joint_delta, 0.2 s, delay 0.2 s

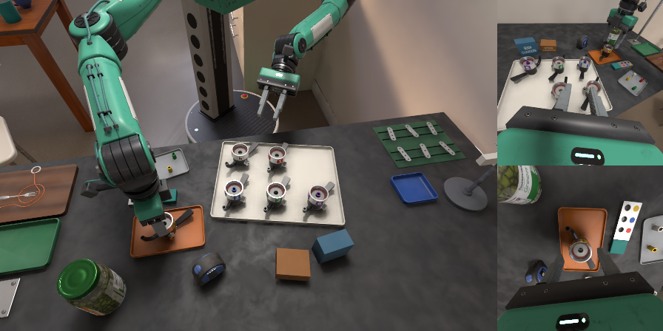R joints 64 69 -64 50 82 -85 -85, 556 -777 87, 0 -1 -100, -90 45 -1, 66. L joints 69 -12 -87 73 -137 32 29, 559 -389 147, 31 -82 -48, -93 -36 0, 34. Torso joints 583. Camera 902 -853 655, -41 46 -79, 74 67 0

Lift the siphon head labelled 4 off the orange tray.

R486492500491503514468500
